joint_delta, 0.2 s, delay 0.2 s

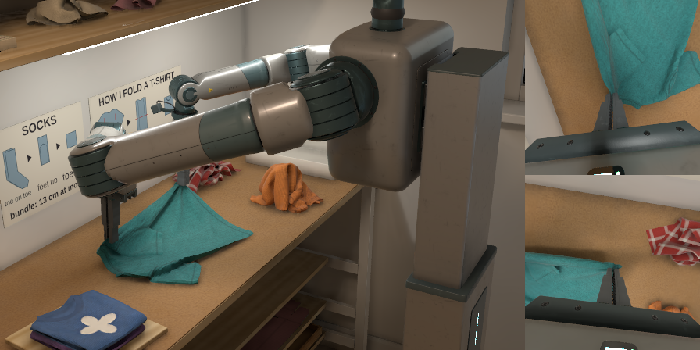R joints 74 29 -86 84 -108 82 56, 685 -158 102, 7 0 -100, 0 -100 0, 3. L joints 71 28 -87 84 -109 79 -34, 678 155 69, 7 0 -100, -100 0 -7, 4. Torso joints 796. Base. Camera -471 1395 892, 47 -80 -37, -87 -50 -1

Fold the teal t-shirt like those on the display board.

R499450503368529499416503 L491448502361527485413502 B500500500
